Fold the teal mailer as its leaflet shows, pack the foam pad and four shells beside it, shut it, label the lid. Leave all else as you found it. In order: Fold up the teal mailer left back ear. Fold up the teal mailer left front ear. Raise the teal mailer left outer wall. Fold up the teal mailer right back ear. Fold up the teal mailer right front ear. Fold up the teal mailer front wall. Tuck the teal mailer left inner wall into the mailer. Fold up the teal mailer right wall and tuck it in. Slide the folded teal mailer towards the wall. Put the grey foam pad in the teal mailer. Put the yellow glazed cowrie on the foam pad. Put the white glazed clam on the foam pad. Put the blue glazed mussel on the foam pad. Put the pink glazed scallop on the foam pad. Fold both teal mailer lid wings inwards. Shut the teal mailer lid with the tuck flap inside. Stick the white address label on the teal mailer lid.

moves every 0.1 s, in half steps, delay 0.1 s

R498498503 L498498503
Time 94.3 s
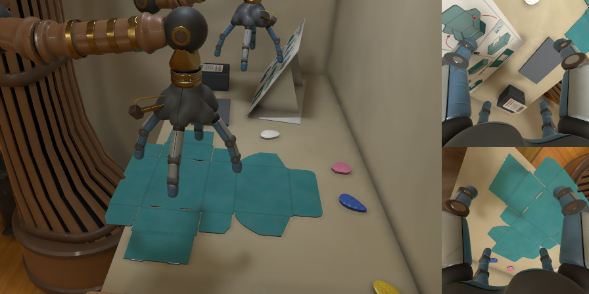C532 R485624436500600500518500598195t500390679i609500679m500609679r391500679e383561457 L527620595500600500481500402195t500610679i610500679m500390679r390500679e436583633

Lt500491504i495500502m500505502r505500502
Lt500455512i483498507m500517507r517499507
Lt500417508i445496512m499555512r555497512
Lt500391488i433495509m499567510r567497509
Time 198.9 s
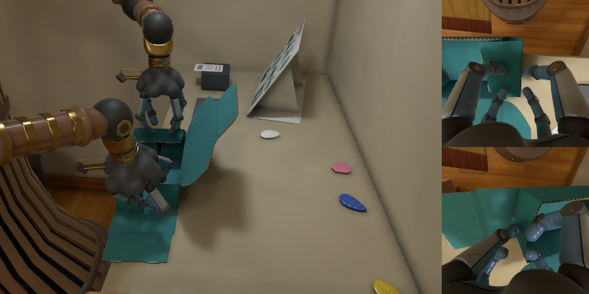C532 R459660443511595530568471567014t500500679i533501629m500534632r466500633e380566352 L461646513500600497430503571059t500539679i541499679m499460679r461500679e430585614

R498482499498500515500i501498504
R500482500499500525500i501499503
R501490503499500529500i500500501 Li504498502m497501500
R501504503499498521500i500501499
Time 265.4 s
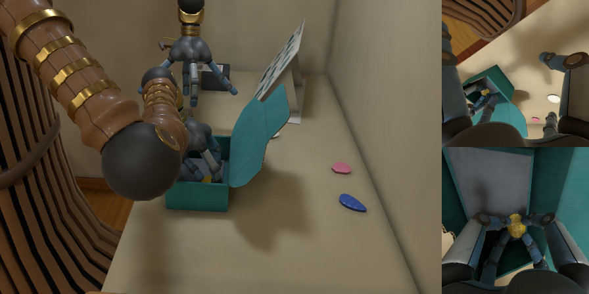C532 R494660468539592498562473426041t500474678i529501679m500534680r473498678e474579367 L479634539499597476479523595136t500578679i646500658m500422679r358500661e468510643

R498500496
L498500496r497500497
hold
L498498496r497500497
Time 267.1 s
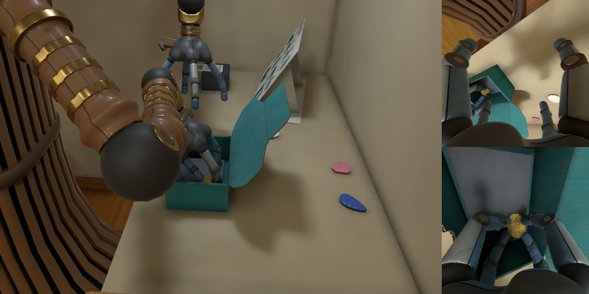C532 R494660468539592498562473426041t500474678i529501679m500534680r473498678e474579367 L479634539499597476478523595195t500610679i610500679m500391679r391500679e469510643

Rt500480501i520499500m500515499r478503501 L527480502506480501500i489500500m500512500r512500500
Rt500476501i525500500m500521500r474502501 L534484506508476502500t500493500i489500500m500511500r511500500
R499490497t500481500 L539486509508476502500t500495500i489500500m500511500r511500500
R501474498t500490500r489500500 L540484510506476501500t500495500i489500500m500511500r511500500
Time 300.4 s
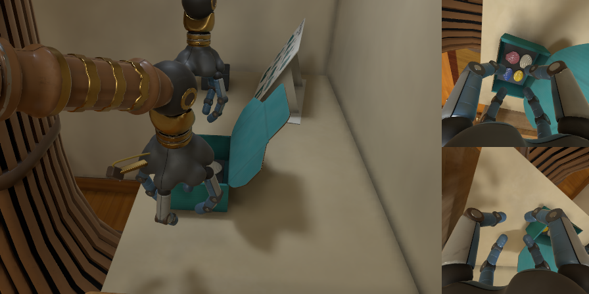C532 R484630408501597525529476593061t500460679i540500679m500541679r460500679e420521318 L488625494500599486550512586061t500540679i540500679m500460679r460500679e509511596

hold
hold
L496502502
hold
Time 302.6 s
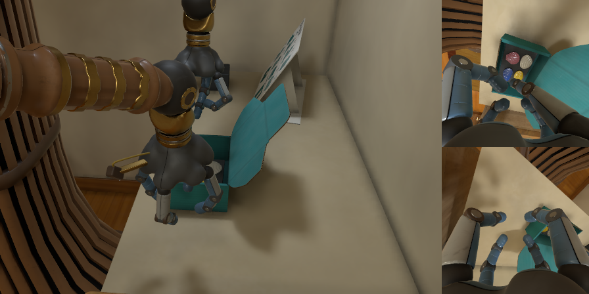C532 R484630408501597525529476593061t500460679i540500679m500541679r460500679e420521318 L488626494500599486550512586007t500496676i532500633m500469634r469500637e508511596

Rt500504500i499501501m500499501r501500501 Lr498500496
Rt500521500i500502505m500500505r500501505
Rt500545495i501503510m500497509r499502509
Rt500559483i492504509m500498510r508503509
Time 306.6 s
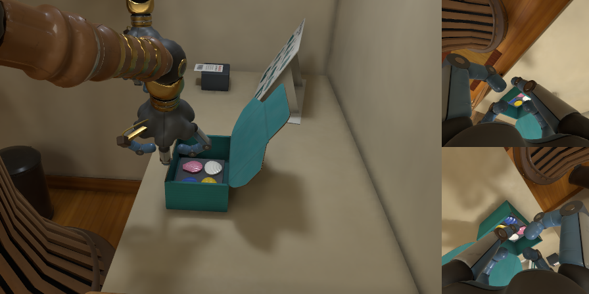C532 R474635448495595532497468595015t500500679i534500632m500534632r466500632e433526341 L450627535502599485519515597015t500500678i535500633m500466632r466500632e422511635

R544570473515514495500 L625510498493518508500
R534576502 L623510502492518505500
R519570519502502497500e525556520 L621512501492518505500e540552454
R506558520 L621512501494518506500e546548439
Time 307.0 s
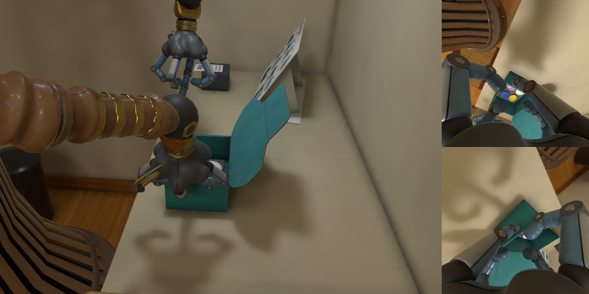C532 R484650442501590544505456590015t500500679i534500632m500534632r466500632e424540339 L478629534493598480531521593015t500500678i535500633m500466632r466500632e429519628

R501540510 L618508494495516504500e547548430
R497526505 L613506491496512502500e548544421
R496522502 L610510487497510498500e547538414
R496522502 L609514482498510492500e542536411
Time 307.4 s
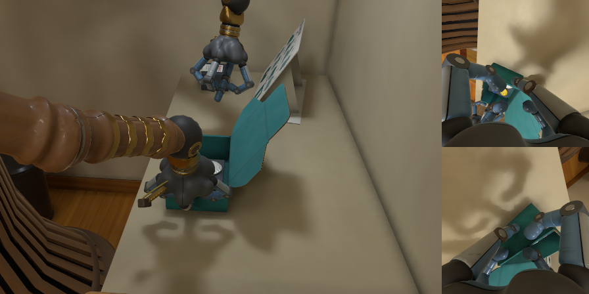C532 R485660445502590544505456589015t500500679i534500632m500534632r466500632e427547342 L504631533484596477541528587015t500500678i535500633m500466632r466500632e439529613

R496526502 L588522478496518476500e526534441
R496532502m500498502 L562532474491530464500e501532482
R497530501 L529524459493524470500e503522488
R497526498m500497508 L506506443e510508476
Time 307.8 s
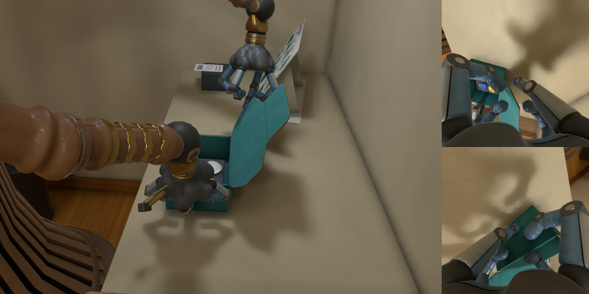C532 R485663446503589546504454589017t500500679i534500632m500537623r466500632e427549342 L524637528493596473557526578015t500500678i535500633m500466632r466500632e445537600

Rm500497510 L496500456e507502481
Rm500496511
Rm500496512 L500498500
Rm500496514
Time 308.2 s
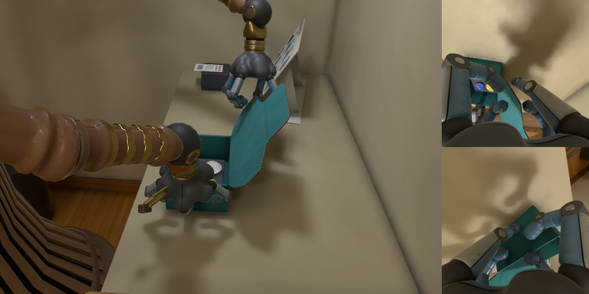C532 R486663446503589546504454589018t500500679i534500632m500538622r466500632e427550342 L525638519498596473562523575015t500500678i535500633m500466632r466500632e446537597

Rm500496515
Rm500495516
Rt500501500m499495516
Rm499495517 L501496498
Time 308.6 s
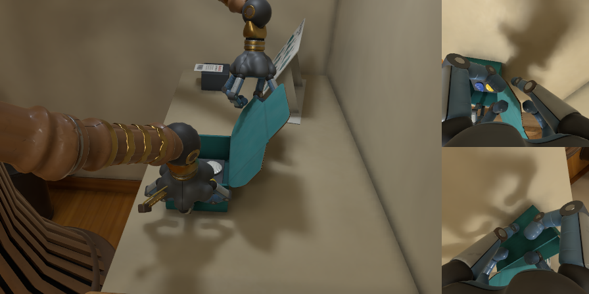C532 R486663446503589546504454589018t500499679i534500632m500537623r466500632e427550342 L525638520498596473562523576015t500500678i535500633m500466632r466500632e446538597

Rm499494516
hold
Rt500501499m499494515
hold
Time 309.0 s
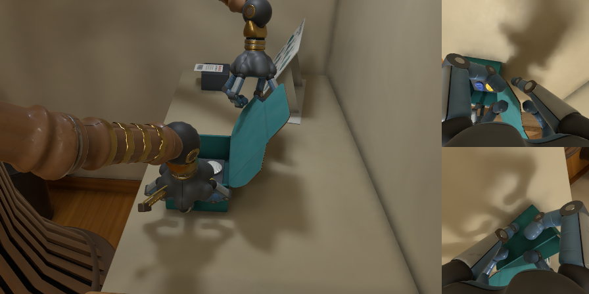C532 R486662446503589546504454589017t500498680i534500632m500535625r466500632e427549342 L525637519498596473562523575015t500500678i535500633m500466632r466500632e446537597

Rt500502499 L487494502500498500500
Rt500504498 L465484500496492502500
L445474497495486501500e480480553
L439474496496482502500e477470554
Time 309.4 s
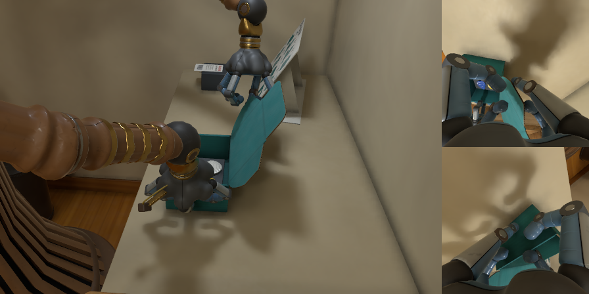C532 R486662446503589546504454589016t500498680i534500632m500534625r466500632e427549342 L521635519499596471558524578015t500500678i535500633m500466632r466500632e445536600

Rt500504497 L444476492498476499500e485456540
L451484484501468491500e489440530
Rt500505497 L455488478503464488500e496434514
Re513516510 L464490471503462488500e501452498
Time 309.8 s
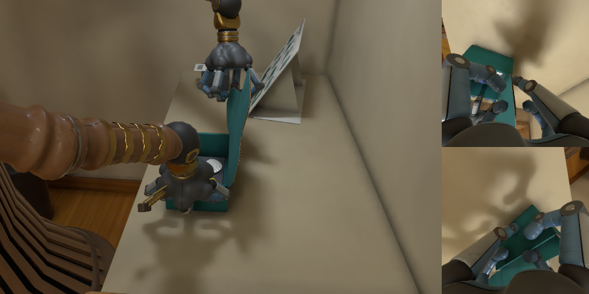C532 R486662446503589546504454589014t500499679i534500632m500533624r466500632e426549342 L509631517510595472542522588017t500502679i535500633m500466632r466500632e441526610

Rm499497515 L476490467504460486500t500497499e505488491
R496532500493500503500m499498515e514514511 L486490461505458484500e506524490
L492490455505456484500t500496498e509556482
Rt500504498 L507492450504458486500t500495498e516554465
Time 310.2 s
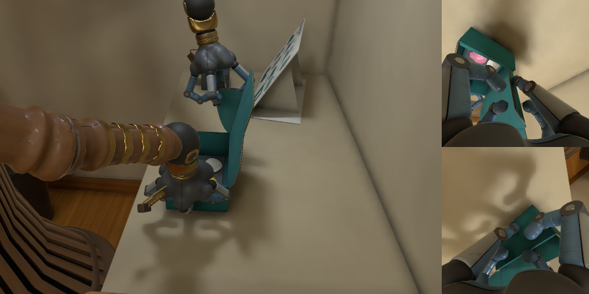C532 R485662445503589546504454589013t500500679i534500632m500533624r466500632e426550342 L505629510528594481514515598018t500503680i535500633m500466632r466500632e441522609

Rm499499516 L526498446502462492500
L538504446502470497500t500496498
Rt500504498m500499516 L543512449504476500500t500492495
L545518457505480503500
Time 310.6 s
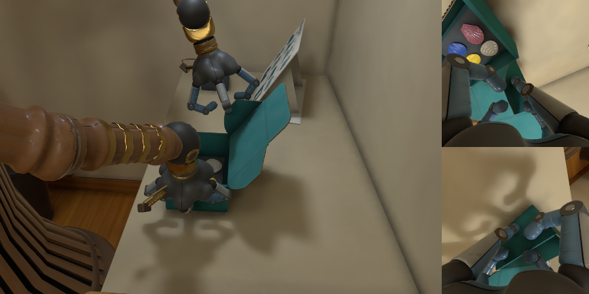C532 R486662445503589546504454589014t500500679i534500632m500533625r466500632e426550342 L511629499536593491489513599015t500500679i535500633m500466632r466500632e446530598

Rt500504498m500500516 L546524462507486504500t500496497
L546534470506492501500t500500499e517518429
L544542477t500503501
L531534488
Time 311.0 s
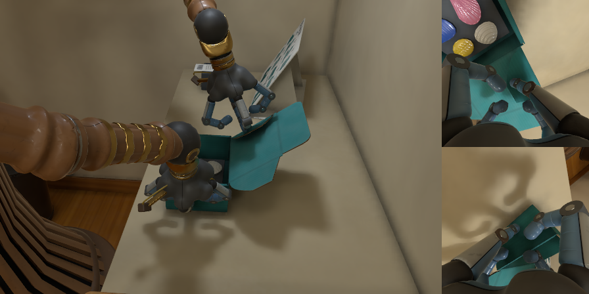C532 R486662446503589546504454589015t500501679i534500632m500536626r466500632e427550342 L521635492534594499480509598011t500496676i535500633m500466632r466500632e451534582

Rt500503498m499497515 Lt500501501
Rm499496515 L486490508498502499500
Rt500502498 L459466522495506497500t500500501
L443452533493508496500t500503502
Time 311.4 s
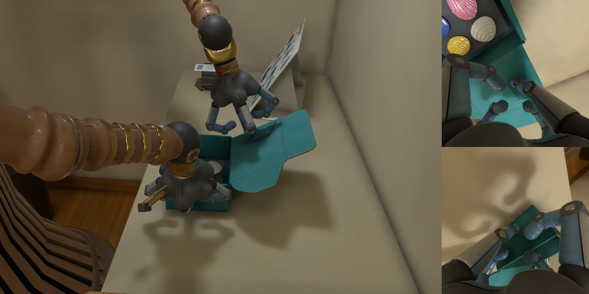C532 R486662446503589546504454589015t500501678i534500632m500536626r466500632e427550342 L521636492534594497481510598012t500497677i535500633m500466632r466500632e452537579

Rm499495514 L441450537495508497500e482464573
L441462539t500503501e482466561
Rt500504498 L445476549502498501500e480476556
L444488557504494505500e480484549
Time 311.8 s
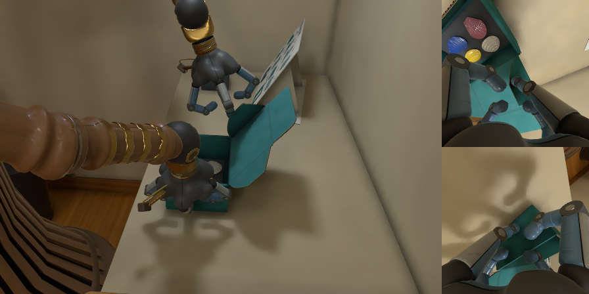C532 R485662446503589546504454589015t500500678i534500632m500535625r466500632e427550342 L508627500537593493485513598016t500501679i535500633m500466632r466500632e447530596

Rm500495514 L446494563506492506500t500499500e480484544
Rt500503499 L453522555496502514500
L460564539477520526500
L469588528465530530500
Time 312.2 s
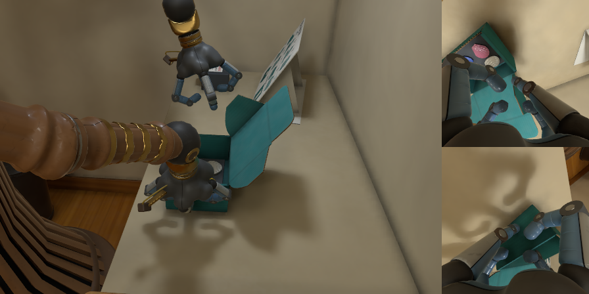C532 R486662446503589546504454589015t500501679i534500632m500535625r466500632e427549342 L497629512530595491485514598015t500500679i535500633m500466632r466500632e442528608

Rm500495514 L475590522462532528500
Rt500502499 L477584519465530528500e454586538
L482578510470524522500e465584516
Rt500501499m500494514 L488574497480514514500e479574497
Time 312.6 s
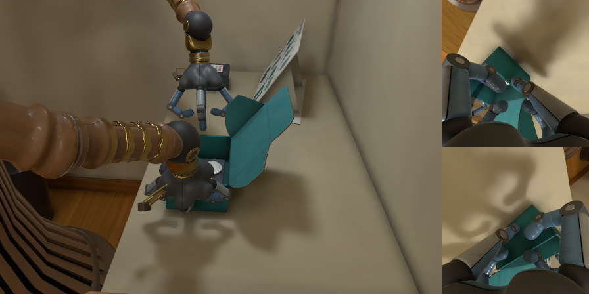C532 R486662446503589546504454589015t500501679i534500632m500535625r466500632e427549342 L490648515504593463501537593015t500500679i535500632m500466632r466500632e431546620

L492564490489508507500e490556485
L497544493
L499530497
L501524498
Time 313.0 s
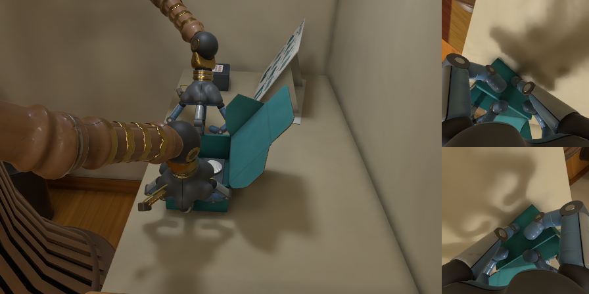C532 R486662446503589546504454589015t500500679i534500632m500534625r466500632e427549342 L489660514498590456504544590015t500500679i535500632m500466632r466500632e428558619

L499526497
L498530499
Rt500503498 L498532499m499502502
Rm500496514 L497530501
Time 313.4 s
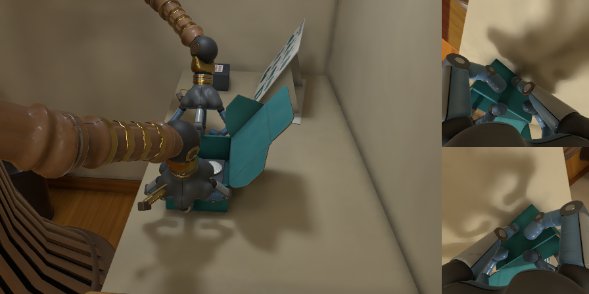C532 R485662446503589545504455589015t500499679i534500632m500534626r466500632e427549342 L489662513498589454505546589017t500500679i535500633m501463626r466500632e427561618

Lm499503505
Lm499503507
Lm499503509
R499520495 L497526501
R500494493 L497528501m499504510
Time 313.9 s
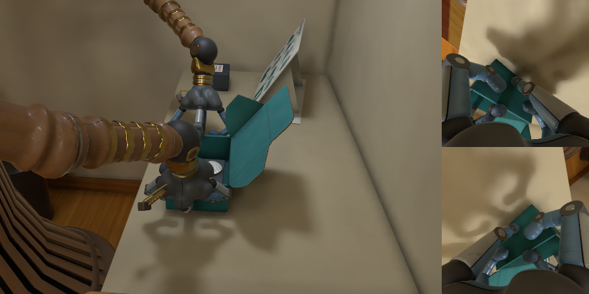C532 R485662446503589545504454589015t500499679i534500632m500534626r466500632e427550342 L489663513499588453505547588017t500500679i535500632m500463624r466500632e426562618

R500472484496498502500t500503499m500497513 L497530501m499504511
R500458472t500500501m500499511 L496532502m498504512
R498448464t500498501m500502503 Lm497505513
R496448460t500498501m500503497 L495534501m497505514
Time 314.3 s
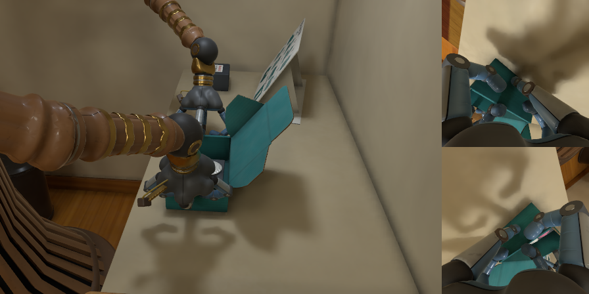C532 R486656442502590544504456590009t500502678i534500632m500531641r466500632e426544340 L489663512499588453505547588017t500500679i535500632m502463624r466500632e426562618

R514446454494486499500m500503494 Lm496505515
R548438447485458498500 Lm496506515
R580432448478438498500m500501495e594422534
R594436456478436498500m500500495e601430545 Lm497505513e512504479
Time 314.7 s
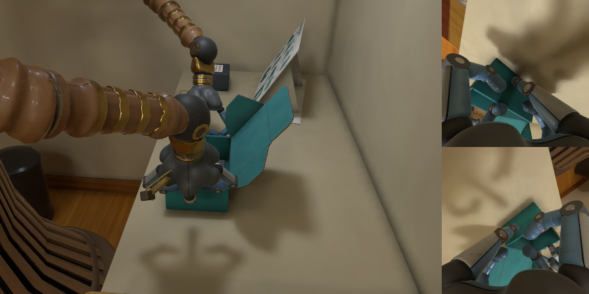C532 R489644431498592539490461592014t500500679i534500632m500534637r466500632e426532338 L489662512499588453505547588015t500500679i535500632m500465626r466500632e426562618

R601454472483450497500e593456547 L497538505m497505513
R609482493492474498500e582500550
R605510512500482488500e561528539 L495538504510498503500
R580534523504472470500e525538520 Lm496505513e513504478
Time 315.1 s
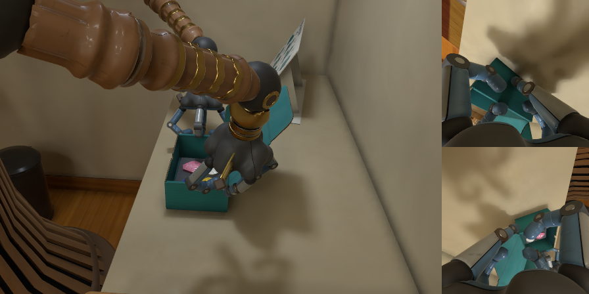C532 R511634424488596525458472586014t500500679i534500632m500534632r466500632e446523348 L489662512499588453505547588014t500500679i535500632m501466626r466500632e426562619

R548534536506470466500e504536505
R520510556503484479500
R488494558501500494500 Lm495505513
R464478537502514501500
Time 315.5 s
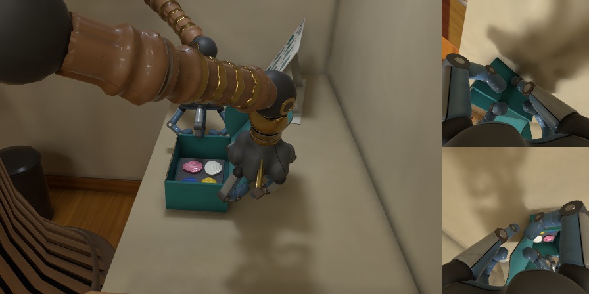C532 R523640431500596528439478576014t500500679i534500632m500534632r466500632e451529352 L489662512499588453505547588014t500500679i535500632m500466627r466500632e426562619

R447472510505520503500 L498540503
R441468502506522506500e458474470
R444472508503526502500
R450482521499534495500e466490479 Lm496504513
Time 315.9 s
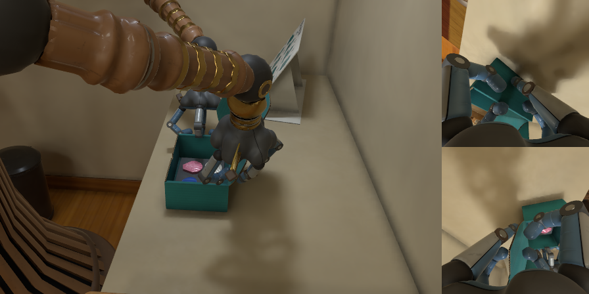C532 R513634436502595530450475583015t500499679i534500632m500534632r466500632e445525348 L489662512499588453505547588014t500500679i535500632m500467627r466500632e426562619

R454488530496538488500e469506481 Le512510477
R465490535495540485500t500503498
R473490537495542485500t500504498
R482492541495544485500t500505497 Lm495502514
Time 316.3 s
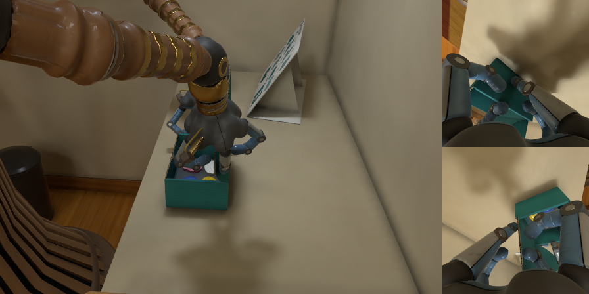C532 R504630441517595525473480594018t500497680i534500632m500534632r466500632e439524344 L489662512499588452505548588013t500500679i535500632m500468626r466500632e426562619

R493492547494546482500t500506497
R510492553495544485500t500507496
R529496557495540492500t500507496 Lm495501514
R540506557497532498500t500508495 Lm495500514
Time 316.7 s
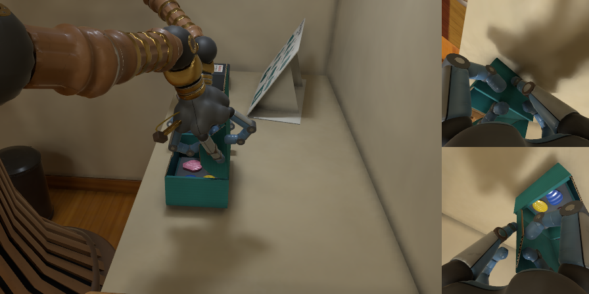C532 R504628449534593513504485599018t500496681i534500632m500534632r466500632e443536347 L489662513499588452505548588012t500500679i535500633m500469626r466500632e426562619

R543514556497526501500t500509495
R547524554495520504500t500511494
R548534552494512506500t500518491m499501501e571524571
R545546546494506506500t500521489 Lm495494517
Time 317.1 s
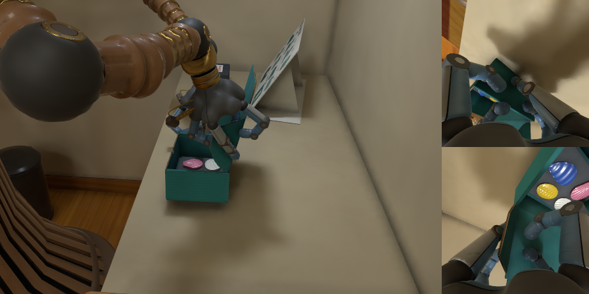C532 R514629457536593502525489596025t500488684i534500632m501533631r465500632e457544359 L489662513499588452505548588008t500500679i535500633m500472623r466500632e425562619

R539552535498504503500t500519490
R525544524m499502503 Lm495493519
Rt500516491r504502497 Lm496492520
R476500509498498499500t500514491m499501503r504502496 Lt500501500m496492520
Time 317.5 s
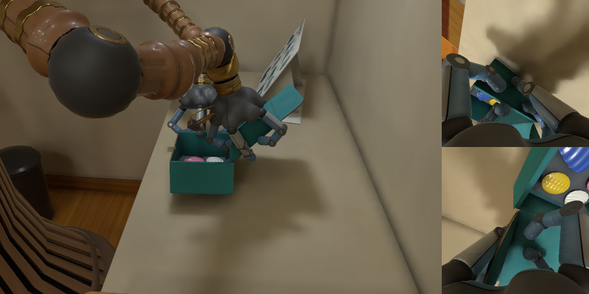C532 R523636462534594500528490595016t500498680i534500632m500534630r463499634e464548367 L489663513499588452505548588009t500500679i535500632m499472621r466500632e425562619

R449476500500496496500t500514491m499501504r505503496 Lm497491520
R430464488500496496500t500513492r505502496 Lm497491520
R424458482501494498500t500510494m500499500e465472460 Lt500499500
R426466472 Lm498491520
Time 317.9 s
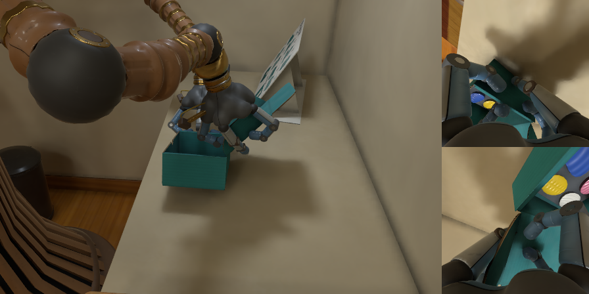C532 R516631460536593504525487596011t500505676i534500632m499535634r465501632e458546361 L490663514499588453504547588012t500501679i535500633m498469622r466500632e426562619

R432482459495504501500t500505497m501499498r502499499 Lm499491519
R438492448492508505500t500503498r500499500
R441494443493508508500t500498502r498499502
R458478430499518513500t500496503 Lm501494518
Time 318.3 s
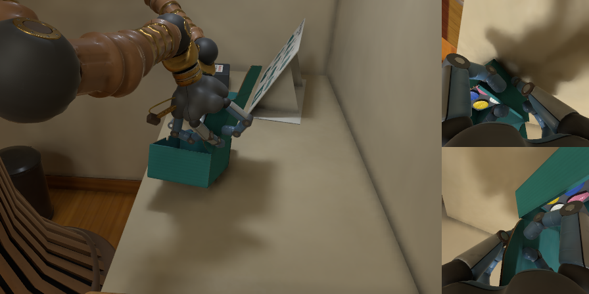C532 R501626452536593502525488596003t500512672i534500632m500534632r468501630e448541352 L490663513499588453504547588016t500500679i535500632m497464625r466500632e426562618

R480454413509534520500t500494504e429454450
R495438404517542526500t500493504e418452450 Lm502496517
R500436404518542527500t500493504m499500500e416460457 Lm502499516
R502446419517536522500t500495503e429466467 Lm502501515
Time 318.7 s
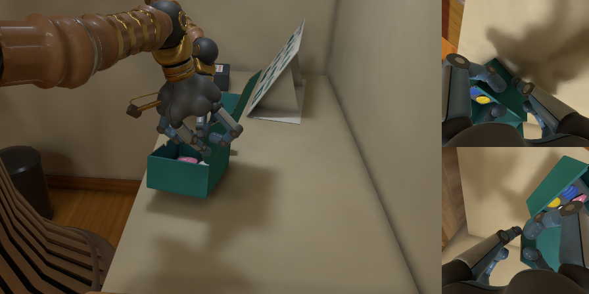C532 R495617433524597501547487587009t500506676i534500632m501534632r466500632e431533341 L489663513499588453504547588021t500500679i535500632m499460627r466500632e427562618

R501458440511528516500t500497502e453478481 Lm501503514
R501474468505516510500e476490490 Lm501504514
R500490488502506504500e492496498 Lm501505514
Lm501505514
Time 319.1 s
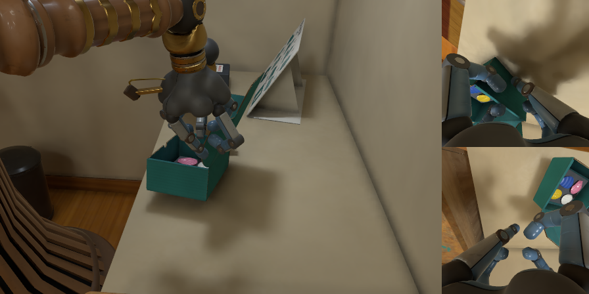C532 R494608420513599507566486574014t500500679i534500632m500534632r466500632e420528336 L490663512498588453503547588020t500500679i535500632m500460627r466500632e427562618

Lm501505514
hold
Lm501502515
R500500500
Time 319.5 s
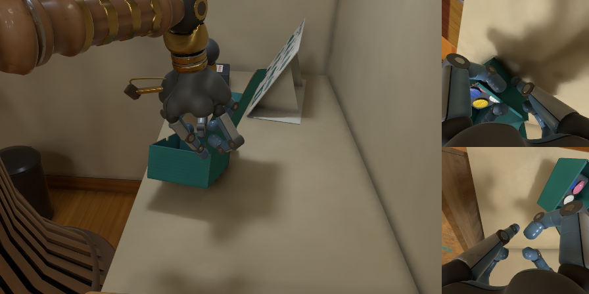C532 R494608420512599507566487574014t500500679i534500632m500534632r466500632e419528335 L490663513498588453503547588013t500500679i535500632m499467625r466500632e426562618

R500502500 Lm502499516
Li500499500m503499516
Lm503498516
Lm504498516
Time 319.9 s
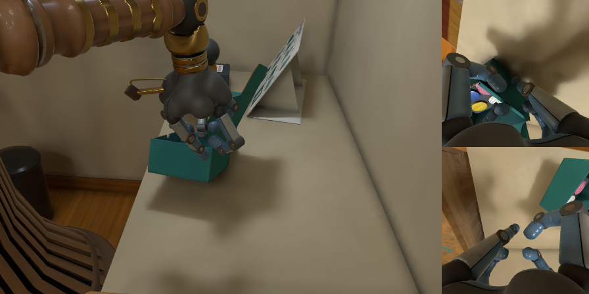C532 R495608420512599507566487574014t500500679i534500632m500534632r466500632e419528335 L490663514498589454504546589011t500500679i535501632m499470624r466500632e427562618

Lm504497517
L487528494
L489522496i499498500m504496517
L489516498m505495517
L491512499507500500500i499498499
R497498501 L494510499511500497500m504494516
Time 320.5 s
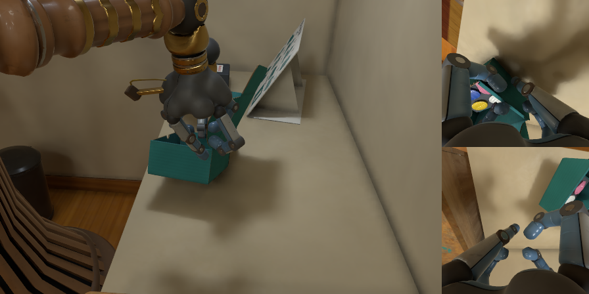C532 R495608419512599507566487574014t500500679i534500632m500534632r466500632e419528335 L490663514498589454504546589012t500500679i534500632m500469627r466500632e427561618

L493510496514500497500m504493516
L491510495516500496500i500501500m503494515
L491512495521502496500m501496513e533470469
L491514495521502496500e535468465
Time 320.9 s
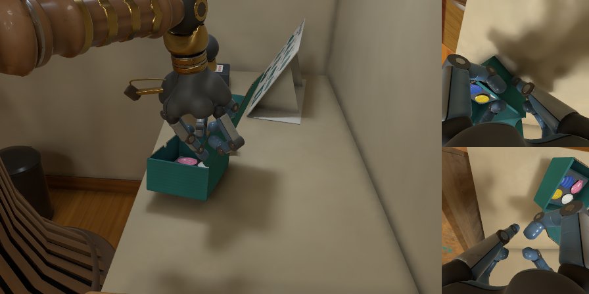C532 R494608419513599507566487574014t500500679i534500632m500534632r466500632e419528335 L490661513500591460504540591018t500500679i534499632m503462634r466500632e430557617

L490514497521500496500m500499510
R499500502 L494514499521500496500m499500510
L494514499521500496500m499500509
L495516501519500495500m498501509
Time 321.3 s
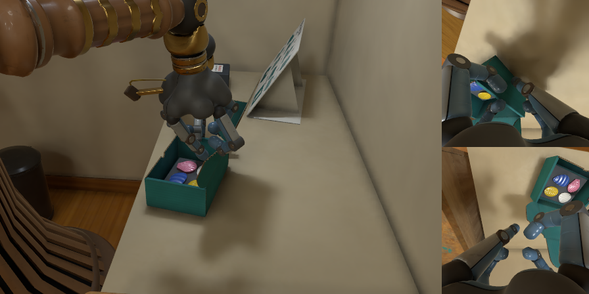C532 R494608419512599507566487574014t500500679i534500632m500534632r466500632e419528335 L490659511502596470506529595020t500500679i534500632m502460636r466500632e435550612

L494516499516500496500m498502508
L494518499514500499500m498503507
hold
L496520502m499500507
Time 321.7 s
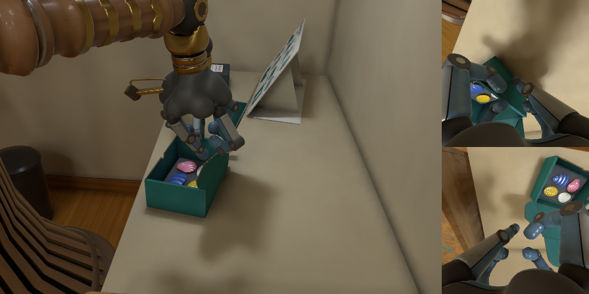C532 R495608419513599507566487574014t500500679i534500632m500534632r466500632e419528335 L489659510504598478506521598015t500500679i534500632m501465635r466500632e439547608

hold
Lm498499507
hold
Lm498498507
R497508501498492499500 L499518506505500499500
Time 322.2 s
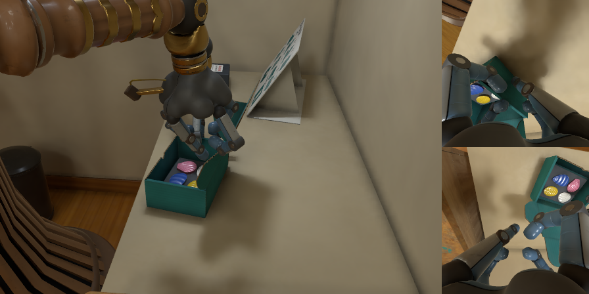C532 R495608419513599507566487574014t500500679i534500632m500534632r466500632e419528335 L489659510504598479506520598013t500500679i534500632m500467633r466500632e439547607

R497532498491462492500 L499520506m499498507
R493554496483436485500 L497522505505498499500
R491562495480426483500e497498498 L497524505507498500500m499498508
R493562496480424483500 L495524504507500500500
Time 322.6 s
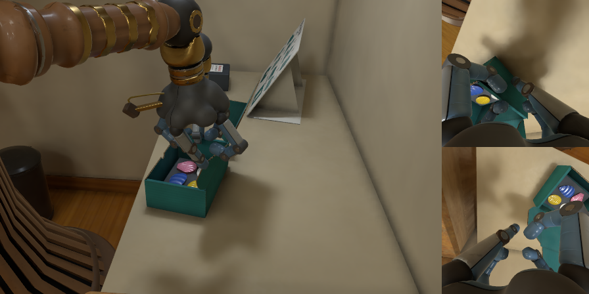C532 R494615418516599504544489589014t500500679i534500632m500534632r466500632e419529335 L489660510505598480506520598014t500500679i534500632m500466631r466500632e439547607

R493562496482424484500 L495526504
R493558503483434485500 L498526503m499497511
R498544522490460489500 L497524505m500496513
R506530544496484495500 L497524505507498500500m500496515
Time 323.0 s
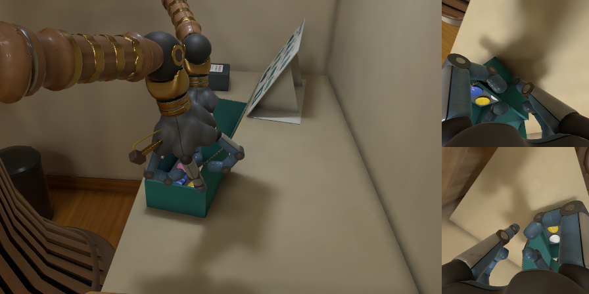C532 R493629418526596502489501599014t500500679i534500632m500534632r466500632e418529335 L489660509505598480507519598013t500500679i534500632m500467627r466500632e440548606

R516516554498496499500 Lm500495515
R521506550 Lm500495516
R513500529 L496524507m500494517
R502498508
